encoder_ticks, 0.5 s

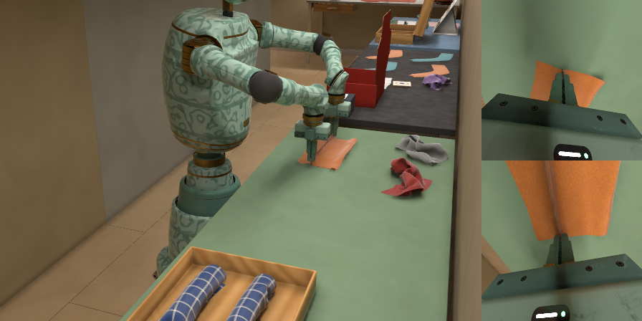R joints 93 34 -107 110 -127 86 -37, 434 -129 829, 0 0 -100, 100 1 0, 2. L joints 89 36 -101 106 104 -91 8, 454 144 830, 0 0 -100, 100 -2 0, 2. Torso joints 287. Base. Camera 803 -1813 1512, -32 87 -38, 94 35 0
3110,2432,830,3297,598,3029,1630,2,3063,2455,900,3254,3232,1013,2143,2,287,0,0,2048

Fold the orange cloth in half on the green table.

3099,2427,827,3282,595,3020,1626,4,3050,2448,900,3236,3219,1021,2131,2,287,0,0,2048
